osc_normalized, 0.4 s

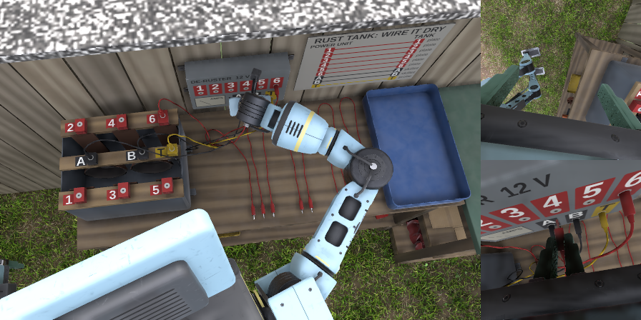R 591 -416 1024, 50 -20 -84, -37 -93 0, 11. L 356 317 1101, 0 -1 -100, 93 -36 0, 110. Base. Camera 123 -149 2075, 28 -15 -95, -45 -89 1

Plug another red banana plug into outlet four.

[0.050, -0.020, 0.017, 0.000, 0.000, 0.000, 1.00, 0.000, 0.000, 0.000, 0.000, 0.000, 0.000, -1.00, 0.000, 0.000, 0.000]
